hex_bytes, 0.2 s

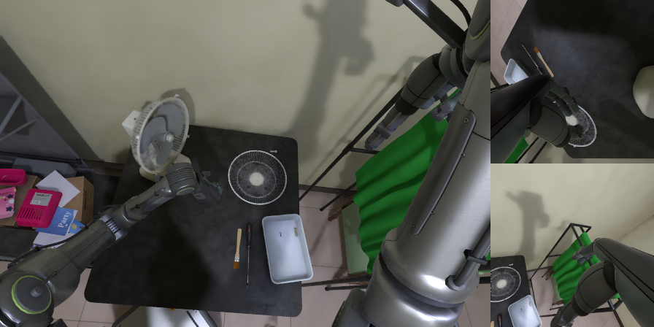R 268 283 237, 0 100 0, 75 0 66, 114, tips 18 -13 147, 28 124 148, 8 125 149, -12 47 79, -25 47 71. L -23 896 380, 25 60 76, -28 -71 64, 26, tips 18 -34 148, 28 -77 149, 7 -78 149, -12 -48 79, -26 -47 71. Camera 1097, 11 88 45, 99 -12 0

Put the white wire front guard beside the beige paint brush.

8008008008008008000008008008008008008008008008008008008008008008007556B08FF8147719C9C57800800800800800800800800800800800800800800800
